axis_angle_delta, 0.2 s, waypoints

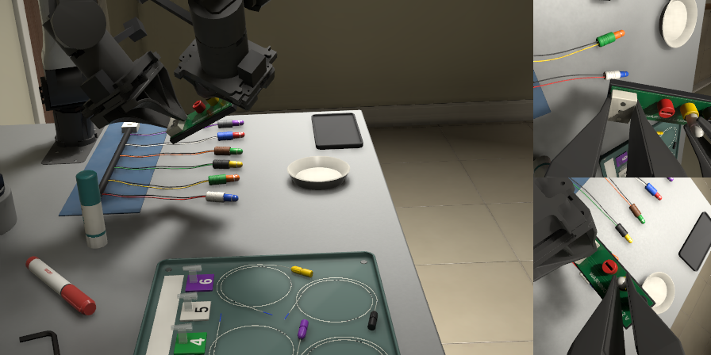R 309 46 163, 1 60 -80, 57 65 50, 9. L 264 67 118, 54 -1 -84, 80 -30 52, 21. Camera 405 -860 447, -2 91 -42, 100 0 -5

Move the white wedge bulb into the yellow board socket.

right position: -0.1 0.1 0.1; rotation: 0.68 -0.46 0.57 0.2; gripper: 0.5
left position: 0.0 0.1 0.1; rotation: -0.86 -0.43 -0.28 0.6; gripper: 1.1
